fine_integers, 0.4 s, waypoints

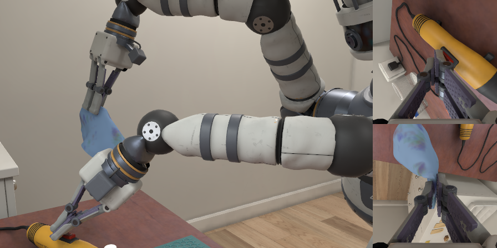R 509 -384 997, 35 -12 -93, 90 32 29, 5. L 639 -201 831, 58 -43 -69, -46 53 -71, 0. Camera 790 442 1130, -51 -84 -20, -85 52 -1
50853,-38428,99696,16388,22406,1497,458,63879,-20097,83080,-9772,23790,-9367,0

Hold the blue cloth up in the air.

50851,-38430,99695,16390,22409,1484,0,62433,-18819,87575,-9873,24123,-8865,2300
